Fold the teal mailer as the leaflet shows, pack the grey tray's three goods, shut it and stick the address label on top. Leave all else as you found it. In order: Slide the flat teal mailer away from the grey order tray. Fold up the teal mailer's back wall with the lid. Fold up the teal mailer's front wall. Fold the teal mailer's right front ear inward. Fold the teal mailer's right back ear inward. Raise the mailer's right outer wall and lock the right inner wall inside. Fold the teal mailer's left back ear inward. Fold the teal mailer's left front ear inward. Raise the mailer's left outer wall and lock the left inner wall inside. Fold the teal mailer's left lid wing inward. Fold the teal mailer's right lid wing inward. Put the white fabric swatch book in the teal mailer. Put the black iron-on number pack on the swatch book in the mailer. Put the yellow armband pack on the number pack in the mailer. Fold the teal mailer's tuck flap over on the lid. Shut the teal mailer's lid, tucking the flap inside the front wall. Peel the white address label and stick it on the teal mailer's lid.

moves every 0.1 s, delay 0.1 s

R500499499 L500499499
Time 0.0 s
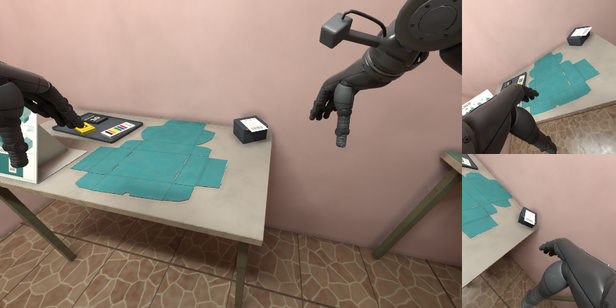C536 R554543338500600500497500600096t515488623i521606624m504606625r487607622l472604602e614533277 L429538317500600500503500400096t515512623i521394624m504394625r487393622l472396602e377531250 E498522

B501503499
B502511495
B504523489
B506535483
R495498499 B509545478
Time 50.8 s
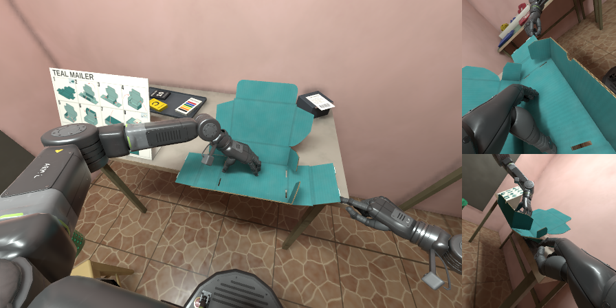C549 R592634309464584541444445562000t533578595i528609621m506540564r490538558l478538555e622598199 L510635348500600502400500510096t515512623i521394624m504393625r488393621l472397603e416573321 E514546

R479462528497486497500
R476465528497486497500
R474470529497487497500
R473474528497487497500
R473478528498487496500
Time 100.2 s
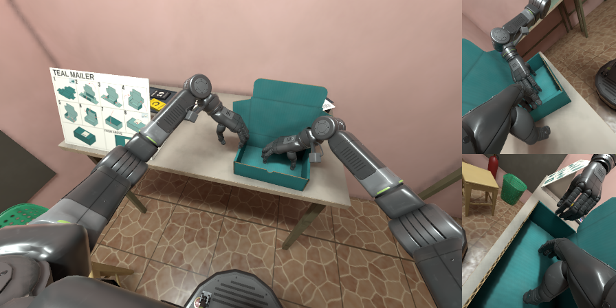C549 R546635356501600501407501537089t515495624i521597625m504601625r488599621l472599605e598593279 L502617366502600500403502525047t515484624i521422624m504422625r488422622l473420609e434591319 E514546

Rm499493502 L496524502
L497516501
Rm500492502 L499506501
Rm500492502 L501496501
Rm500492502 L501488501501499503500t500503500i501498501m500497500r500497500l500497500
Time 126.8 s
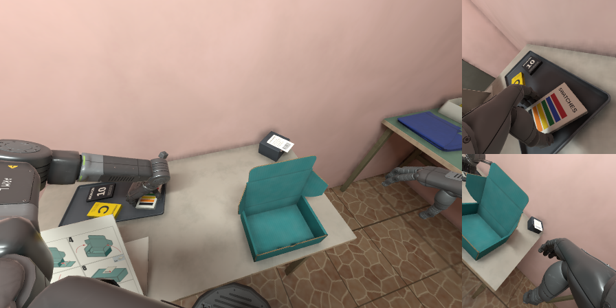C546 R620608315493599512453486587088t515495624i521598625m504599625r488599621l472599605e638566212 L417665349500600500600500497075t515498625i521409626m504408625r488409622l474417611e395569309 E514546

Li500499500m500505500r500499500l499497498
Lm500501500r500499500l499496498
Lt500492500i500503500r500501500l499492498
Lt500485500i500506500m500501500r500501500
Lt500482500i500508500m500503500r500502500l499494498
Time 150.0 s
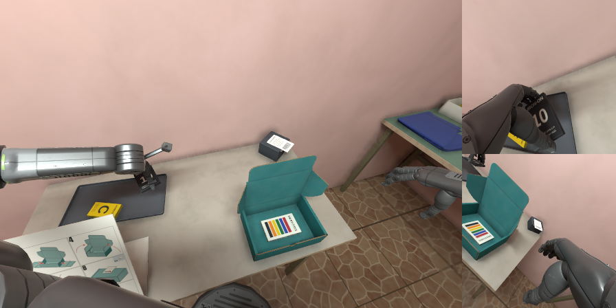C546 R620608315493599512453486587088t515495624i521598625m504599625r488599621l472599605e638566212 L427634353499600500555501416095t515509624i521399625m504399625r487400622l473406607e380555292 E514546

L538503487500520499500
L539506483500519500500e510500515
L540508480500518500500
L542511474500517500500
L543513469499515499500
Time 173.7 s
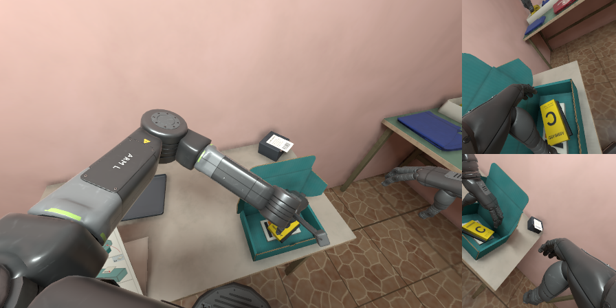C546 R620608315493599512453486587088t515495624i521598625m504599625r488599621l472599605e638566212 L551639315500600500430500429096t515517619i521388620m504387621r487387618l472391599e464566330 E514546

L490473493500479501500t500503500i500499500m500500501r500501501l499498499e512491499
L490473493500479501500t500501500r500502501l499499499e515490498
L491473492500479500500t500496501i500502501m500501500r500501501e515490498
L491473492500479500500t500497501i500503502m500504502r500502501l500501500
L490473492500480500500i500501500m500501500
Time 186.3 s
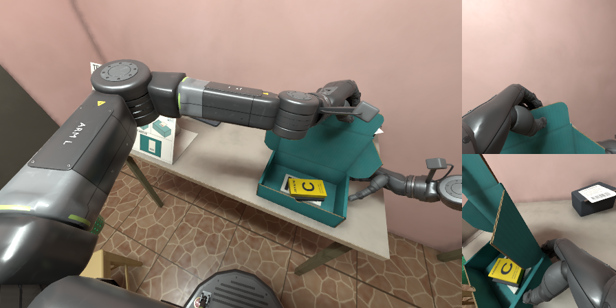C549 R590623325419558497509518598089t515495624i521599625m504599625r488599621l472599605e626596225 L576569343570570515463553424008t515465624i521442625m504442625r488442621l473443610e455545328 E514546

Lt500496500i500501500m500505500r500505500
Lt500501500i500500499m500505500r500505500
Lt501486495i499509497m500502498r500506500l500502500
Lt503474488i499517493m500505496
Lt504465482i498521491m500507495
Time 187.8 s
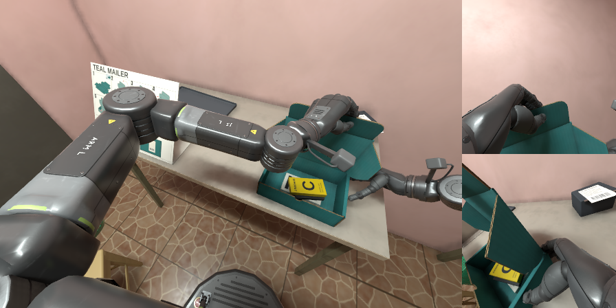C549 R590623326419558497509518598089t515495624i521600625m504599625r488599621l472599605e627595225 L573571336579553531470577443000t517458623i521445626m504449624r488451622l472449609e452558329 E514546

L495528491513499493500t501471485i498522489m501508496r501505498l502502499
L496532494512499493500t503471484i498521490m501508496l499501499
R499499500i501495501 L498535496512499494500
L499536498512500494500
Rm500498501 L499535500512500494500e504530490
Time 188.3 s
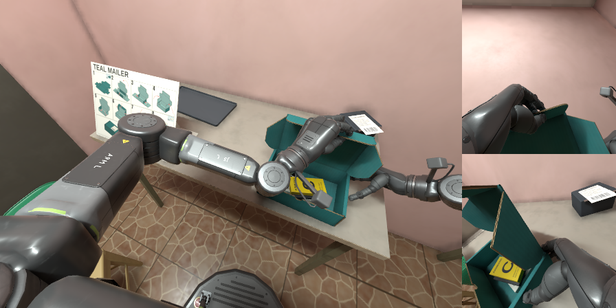C549 R591622326419558497509518598090t515495624i521600625m504600625r488599621l472599605e627595225 L571578332583535543481591463000t517460624i524448625m503446625r487445624l473446610e451572327 E514546

Ri500495501 L500534501510500494500i496515492r502510495l500503499e506526490
L501536503509500494500e508524491
Ri500494501 L501526503502501497500t502483493i498508497m501507498r501507498l500503499
L499504500492501503500t501501500i504503499m500503499r500503500l500503499
Ri500493502 L497487498483502507500t502503500i505501499m500503498r500503499l500502499
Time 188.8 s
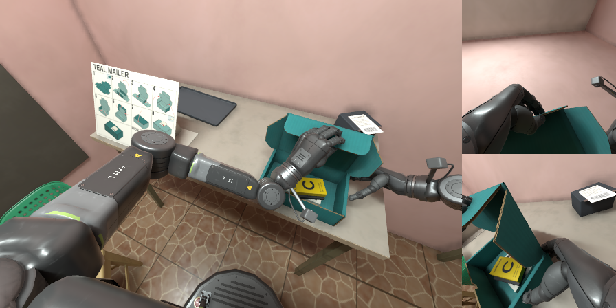C549 R591622326419558497509518598090t515495624i521600625m504600626r488599621l472599605e627595226 L571585333586516549491598483002t514460624i520446625m504440627r487438625l473441611e454582324 E514546

L498478498480502509500t502502500i503500499m500502498r500503499l500501499e492477508
R502499501500497500500i500494501 L500477500482501508500t501499500i501500500m500501499r500502499l501501500e496473508
R508498504500493500500 L501477503484500508500t501500500i500499500m500499500r500500499l500499500e500471508
R518495502500492500500t500506500i500502499m500496499r500494500l500498501 L498478497487500506500t500506500i501492500m500494500r501493499l499492500e499475506
R530490495500496500500i500506499l500494503 L492479486491500504500t500510500i500487500m500491500r501492499l500491499e498480505
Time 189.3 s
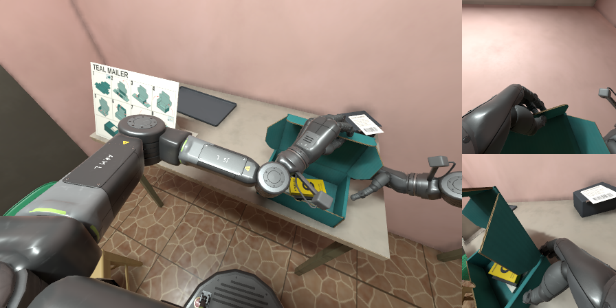C549 R592623326419558494505518598086t515495624i521594626m504598626r488599621l472599605e626596227 L571577332583537542480590460004t516463624i524446625m503442625r487441624l474442610e451573326 E514546

R536483488501501501500t500511500m500491499r500490500l500493503 L490481472496501504500t500505501i498492501m500496500r501495499l500495499e500484503
R536476484503504502500t500507500m500488500r500489500l501492503 L492486463501501506500t500507501i497493501m501495500r500495499l499493500e507486502
R528467488507505505500t500509500m500487500r500488500l501490502 L498492456506502508500i497496500e517486501
R520458494510506507500t500512500m500488500r500488500l500487501 L503501451510502511500t500505500i498496500m500496500l499495500e527485501
R512452499512506510500t500512500m500488500r500488500l500488500 L505503454511503513500
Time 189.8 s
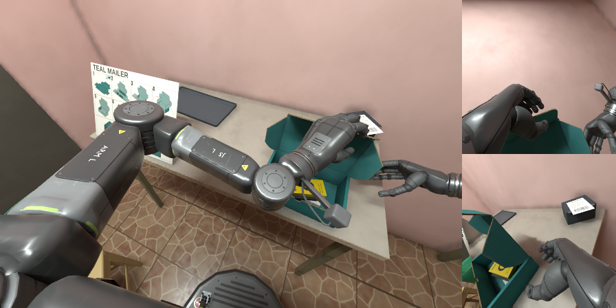C549 R608612322416555498506513599068t515508624i521600625m504583625r488583621l473586609e629591224 L568571318579547539470585458026t515473625i522433625m504433625r488431622l472430610e453565328 E514546

R509449501513506510500t500511500m500489500r500489500l500490500 L503501463510504515500t500502500i500498500m500498500r500499499l500498500
R507458500511505509500t500509500m500496500r500495500l500496500 L496494482505504516500
R503476500507503505500t500502500m500497500r500497500l500496500 L487486504500503517500i500499500l500499500
Rt500502500 L478479523495502518500e465447503
R498498500t500498500i500499500m500500501r500509500l500508500 L474474535491502518500e455441498
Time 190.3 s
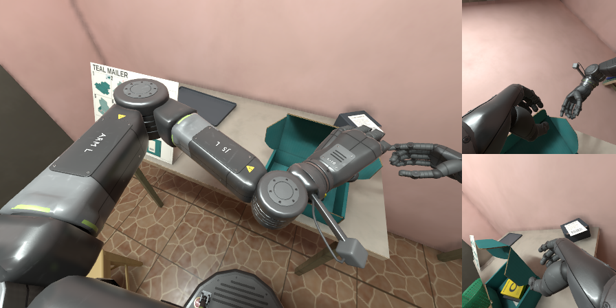C549 R611595323411543513513497599049t515522624i521600625m504572625r488571621l473574609e629590219 L566569308567562540447578468030t515476625i521430625m504431625r488430621l473428609e459554329 E514546

Rt500508498i500494501m500499499l500509500 L472472540489502518500
Rt499500500i500498500m500499500r500498500l500497500 L472471542488502518500
Rt500501500i500494500r500495500l500497500 L473476539488503516500
Ri500490500l500497500 L474483536486503512500
Ri500489499r500497500l500497500 L476495533484502507500
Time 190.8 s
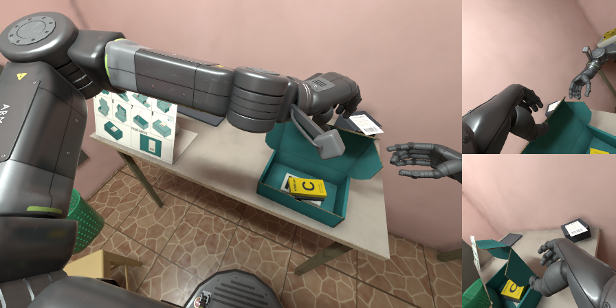C549 R611594322411543513513497599044t515523624i521594626m504570625r488573622l472576610e630590219 L554559326547584525426554459031t515476625i521430625m504431625r488430621l473428609e437528325 E514546

Ri500490499 L478506531482501502500e476494492
Ri500489500 L479516528481501499500e480507497
Ri500487500 L480521526480501496500e479514499
Ri500488500 L481524524480501494500
Rt501512497i500496499m500496499 L482526524480500494500
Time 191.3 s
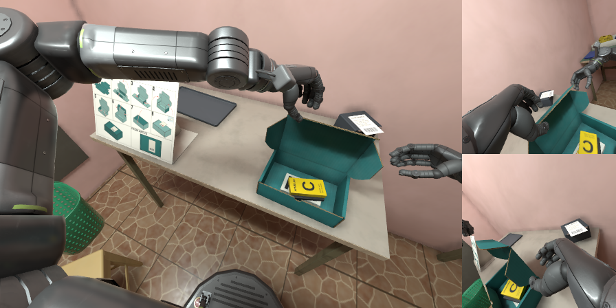C549 R611594322411543513513497599034t515523624i521575625m504570625r488571622l472573610e630590219 L544564339547588498424539447031t515476625i521430625m504431625r488430621l473428609e425526321 E514546

Rt500500501i500499500m500500501 L482526524479500494500
Rt500502500i500498500m500499500 L482525524479500494500
Rt500508498i500492499m500498499 L482526523479501494500
Rt500497501i500498501m500501500 L482526523480501494500
Rt500495501i500501501 L482527523480501494500
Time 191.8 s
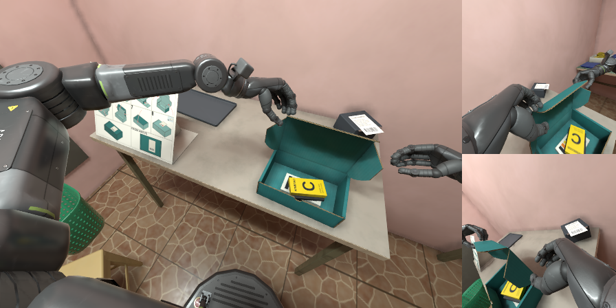C549 R611594322411543513513497599021t516531623i521567624m504567625r488571621l472573610e630590219 L537576350555578469427526436031t515476625i521430625m504430625r488430621l473428609e419543323 E514546

Ri500503501 L482526523480501493500
L482527522480501493500
L482526522480501493500
L482527522480500494500
L483527523480500494500
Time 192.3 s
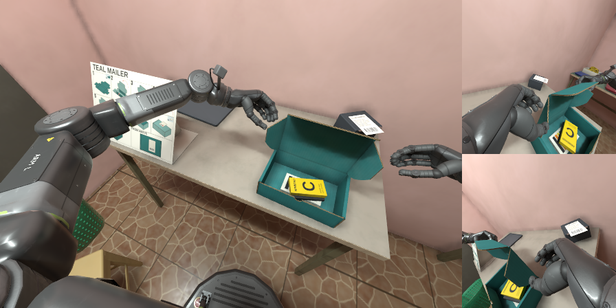C549 R611594322411543513513497599031t515524624i521570626m504570625r488571622l472573610e630590219 L529588360562557446428512431031t515476625i521430625m504430625r488430621l473428609e419565322 E514546

L486522518483500495500
L492511510
L496502502
hold
hold
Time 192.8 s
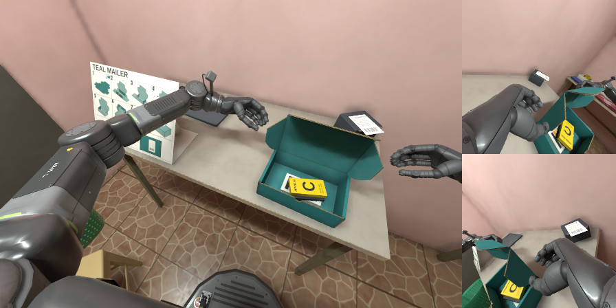C549 R611594322411543513513497599031t515524624i521570626m504570625r488571622l472573610e630590219 L525594365564543436429503430031t515476625i521430625m504430625r488430621l473428609e424574322 E514546

L499499499500500500500
hold
hold
R498498500
hold
R498498499
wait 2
R482499504502502498500e500500495 L512499496503502499500i500501500l500501500
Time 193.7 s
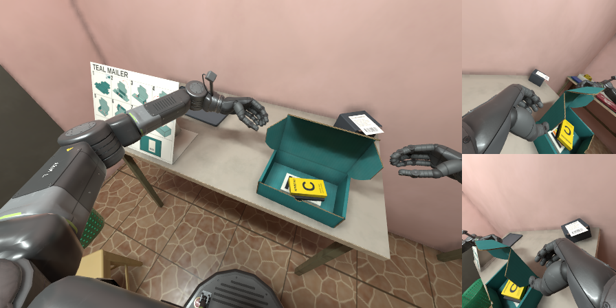C549 R611594322411543513513497599031t515524624i521570626m504570625r488571622l472573610e630590219 L525594365564543436429503430031t515476625i521430625m504430625r488430621l473428609e424574322 E514546

R465499508505503497500e498503493 L524500491505503498500
R458499512 L532499486505503497500
R464499513503502499500 L529499484t500501500i500499500l500499500
R468499512503501499500 L526499482503500498500i500499500
R469500508505500497500 L522501479505500497500
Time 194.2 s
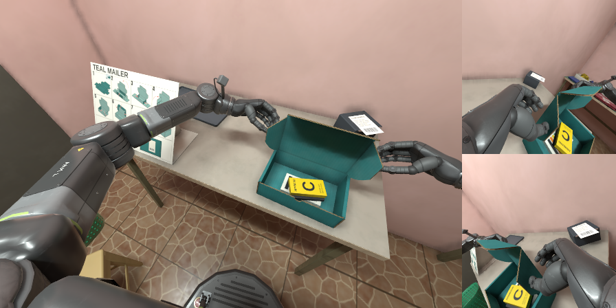C549 R599595327412545517516493599031t515524624i521570626m504570625r488571622l472573610e629592218 L535595362563545437427508432031t515476625i521431625m504430625r488430621l473428609e429575323 E514546

R475502499510500495500 L511503478510500495500
R480505490514500492500t500501500 L501505479514500492500
R485507484517500491500 L493507480517500491500t500499499
R487507482518500490500 L491507480518500490500e481521486
R489508483518500491500 L491508482518500490500e483522484
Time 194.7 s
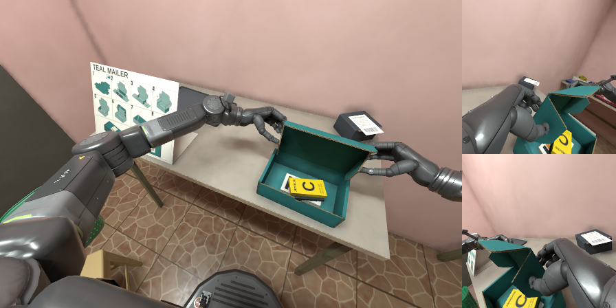C549 R589596326417549525514475596032t515523624i521570626m504570625r488571622l472573610e626597215 L540597353567549444428526436032t515477625i521430625m504430625r488430621l473427609e426582320 E514546

R489510483518500491500 L491510483517500490500t500499500i500501500e486526482
R490511484518500491500 L492511484517500491500
R490513485518500490500 L492513484517500491500t500498500i500502500m500501500r500504500l500505500
R492514486518500490500i500498499 L492514485518500490500t501493499i500504499m500502499r500505500l500506500
R492516487517500490500 L493516486518501490500t501494499
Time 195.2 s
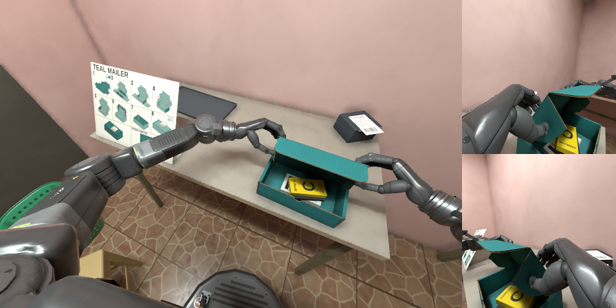C549 R585601319424551541509446584032t515524624i521571626m504570625r488571622l472573610e616608205 L537601346575552459434553447032t515476624i521429626m504430625r488431621l473428609e420593312 E514546

R493517488518500490500 L494517487518501490500m500502499r500503500l500503500
R494516490516499490500 L495516490517501492500t501497500
R497510495509495490500 L496510494513504498500t501498500i500503500m500501500
R499502499500491489500i500498500 L498503500509508506500t501499500i500502500
R502497502494489488500e534478514 L500498503507511511500t501500500
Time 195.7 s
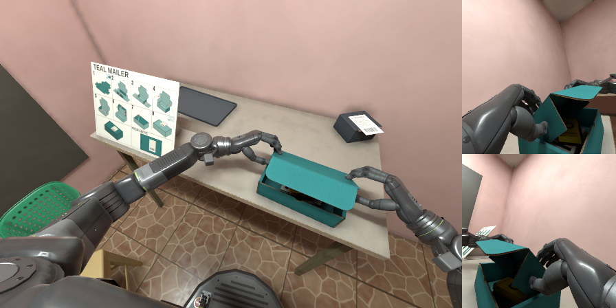C549 R583608315432551552497427568032t515523625i521570625m504570625r488571622l472573610e602619202 L534608341581551472442574466029t514474624i521430625m504432625r488436621l473434609e420606302 E514546

R502496503493489488500 L500496505506511513500
R502497502495492491500t500502499 L496490509503508512500t501500500i499501500m500499500r500498500l500498500e502470524
Ri499498500 L493483512501504511500t500502500i499499500m500497500r500494500l500494500e499469521
Rt500502499 L491479510500500511500t500504500i500497500m500495500r500491500l500491500e492468516
Rt500500501i499497500 L492480503501496513500i500498500m500497500r500493500e487466513
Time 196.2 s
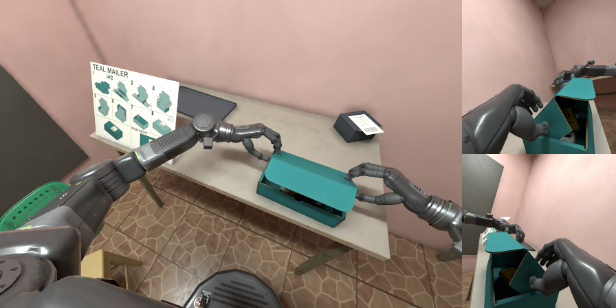C549 R583607315435565539476434571032t515524624i521571625m504570625r488571622l472573610e613611207 L533606343567566466426565480029t515475624i521430625m504432625r488435621l473433609e421594312 E514546

Rt500500501 L493481497502493515500t500506500i500495500m500494500r500493500l500493500
L494482493503492516500t500503500i500498500m500498500r500497500l500497500
L494483492504491517500t500507500i500493500m500493500r500493500l500493500
Rt500499500i500497499 L494484491504490517500t500502500i500498500m500498500r500498500l500498500
L495484490504490517500t500507500i500493500m500493500r500493500l500494500
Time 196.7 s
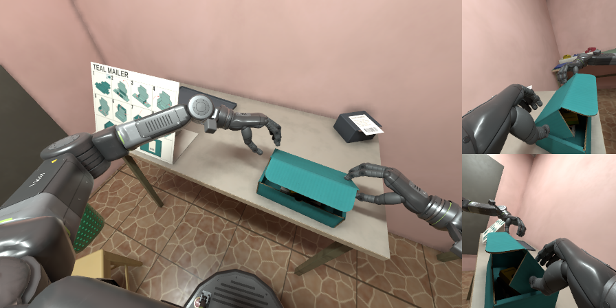C549 R584607315435565539476434571031t515524625i520570626m504570625r488571622l472573610e613611207 L529598343550583474414545475043t515482624i521425625m504424625r487424621l473422609e414576318 E514546

Rt500499499i501497499 L496484489504490517500t500502500i500498500m500498500r500498500l500498500
L497484489504490517500t500507500i500493500m500493500r500493500l500494500e505456508
L497484490504490517500t500502500i500498500m500498500r500498500l500498500e508459507
L497484490504490517500t500507500i500493500m500494500r500494500l500494499
L498484490503490517500t500502500i500498500m500499500r500499500l500498500
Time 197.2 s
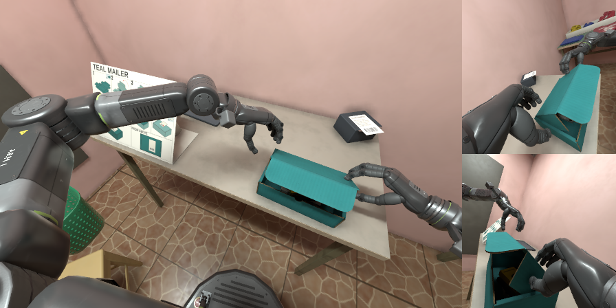C549 R584608315435565539476434571032t515523624i521570625m504570625r488571622l472573610e613611207 L526591339529595487410522462058t515489624i521417626m504417625r487416621l473414610e414555321 E514546

Rt500500501 L499486489503490517500t500507500i500493500m500493500r500493500l500495499
L502487489504490517500t500502500i500499500m500498500r500498500l500499500
L506489487504491515500t500507500i500494500m500493500r500493500l500495498
Ri499497500 L512491486503492513500t500508500i500493500m500492500r500492500l500493497
L525497481502495508500m500493500r500493500
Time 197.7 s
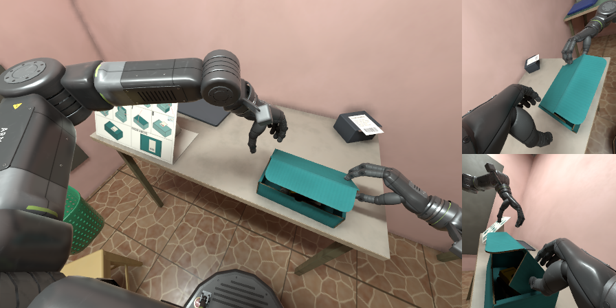C549 R584608315435565539476434571032t515523625i521570625m504570625r488571622l472573610e613611207 L526586335503600496414501449069t515495624i521411626m504411625r487411622l473410609e424541324 E514546

L538504477501498504500l500498499e547489508
L547509473e554493506
L550510473l500501501
L550508473
L545511474
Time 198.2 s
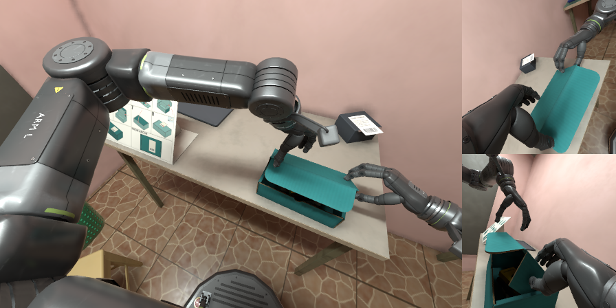C549 R584608315435565539476434571032t515523625i521570626m504570625r488571622l472573610e612611207 L543588325496600498417495445083t515502624i521405626m504404625r487404622l473404606e446537328 E514546

L530506482l499499500
hold
hold
Ri500496499 L498499500
hold
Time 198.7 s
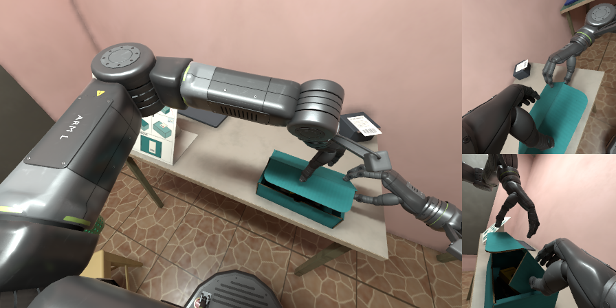C549 R583609315435565539476434571032t515523625i521570626m504570625r488571622l472573610e612612207 L555591318496600498417495445083t515502624i521405626m504404625r487404622l472404607e460538327 E514546

L500505499499500502500t500501500i500499500m500499500r500499500l500498499
Rt501501499 L499514499497500506500
R503497503499499499500t500500499i501498499m500501500r500501500l500501500 L498520499496499507500
R510492509496496497500 L498518500497499505500
R515489516495494493500t500496501i500502500m500504500r500504500l500504500 L498511500
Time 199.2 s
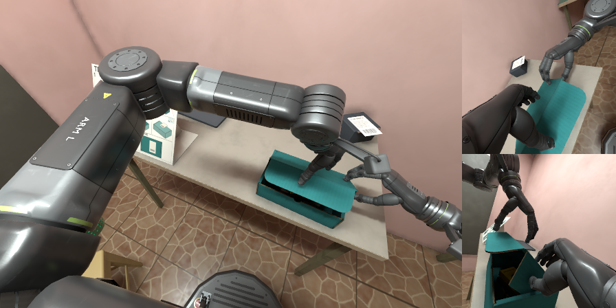C549 R584609316435565538476434571031t515524624i521569625m504570625r488571622l472573610e613611208 L555596318490599495417489445085t515503624i521404626m504404625r487403622l472404607e462540327 E514546

R514491520497492488500t500496501i500504500
R512496521500491484500t500494501i500508501m500506500r500505500l500505500 Lt500499500
R510499521502490482500t500495500i500507501m500505500r500504500l500504500
R509500521503490481500t500497500m500503500
R507501521503490481500t500494500i499506500m500505500r500506500l500506500
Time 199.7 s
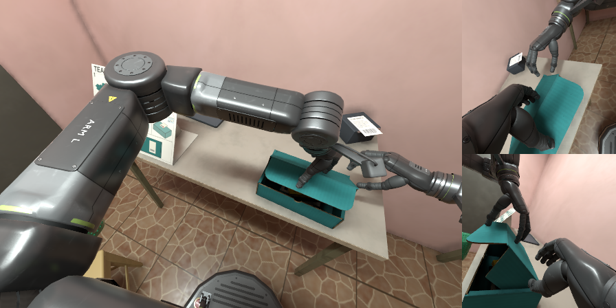C549 R591607324444578528455443569044t515518625i522576626m504576626r488576622l472579610e621604222 L555598318489599494418487444086t515504624i521403626m504404625r487403622l473404607e463542327 E514546

R506502521502491481500t500497500i500503500m500503500r500503500l500503500
R504503521501492481500t500492500i500507500m500508500r500508500l500507499
R501506520499493482500t500498500i500502500m500502500r500502500l500502499 L499500499t500498501
R496510517495495482500t500493500i500507500m500507500r500507500l500507499
R492515515492497483500t501497500i500503500m500503500r500503500l500503500
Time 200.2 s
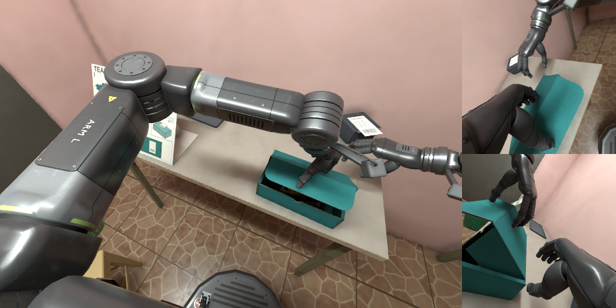C549 R594609334467591523430460559058t514510625i521583626m504584626r488584622l472586609e623598238 L555598318489599494418487444086t515504624i521403626m504404625r487403622l473404607e463542327 E514546

R490518514489499483500t501492500i500508500m500508500r500508500l501503500 Li500500499
R489520511490500485500t500495500i500504500m500504500r500504500l501503499 L498501499502500497500t500497500i500501500m500501500r500501500l499500500
R490519506492500489500t500491499i500509499m500509499r500509500l500508497 L498504499505500492500t500489501i500506501m500504500
R490520499495500493500t500488499i500512499m500512499r500511500l499511495 L498506499507500488500t501476501i500513502m500508500r500504500l500502501
R492519494t500488499i500512499m500512500r500510500l499510495 L498506499508500486500t502463498i500520501m500511500
